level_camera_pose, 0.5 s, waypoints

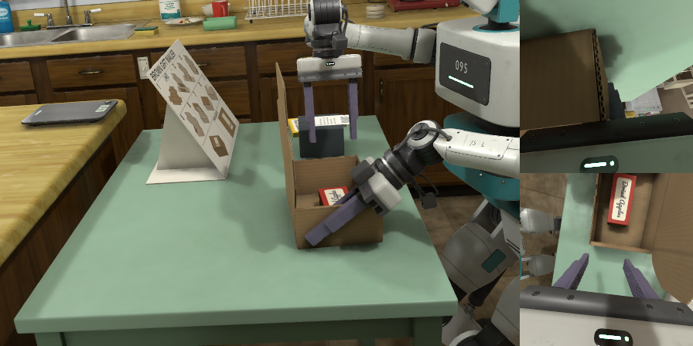R 121 437 1247, 0 98 -18, -100 -1 -5, 76. L 53 529 979, -80 61 -4, 4 0 -100, 9. Base. Camera 557, -3 38 92, 100 8 0
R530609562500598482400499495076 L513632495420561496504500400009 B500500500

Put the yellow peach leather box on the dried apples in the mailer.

R528610599501599483400500494073 L513633494420559496505499400000
